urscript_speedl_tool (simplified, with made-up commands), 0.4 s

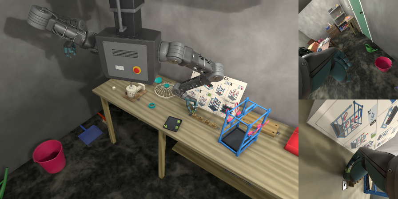R 317 1064 1155, 15 81 -57, 97 0 25, 9, tips 15 29 124, 16 63 126, 6 44 74, -10 40 66. L -586 625 1309, -1 100 0, 56 1 83, 26, tips 15 -26 124, 24 -68 126, 6 -67 125, -10 -40 66. Base. Camera 1078, -2 63 78, 100 3 0

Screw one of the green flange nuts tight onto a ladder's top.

right: speedl(in_tool([0.000, 0.000, 0.000, 0.00, 0.00, 0.00]), a=5)
right: rq_move(255)
right: set_thumb([0.001, 0.014, -0.004])
right: set_index([0.003, -0.017, -0.006])
right: set_middle([0.000, 0.000, -0.005])
right: set_ring([0.001, 0.000, -0.005])
left: speedl(in_tool([0.000, 0.000, 0.000, 0.00, 0.00, 0.00]), a=5)
left: rq_move(184)
left: set_thumb([0.000, 0.000, 0.000])
left: set_index([0.000, 0.000, 0.000])
left: set_middle([0.000, 0.000, 0.000])
left: set_ring([0.000, 0.000, 0.000])
set_base([0.000, 0.000, 0.000])
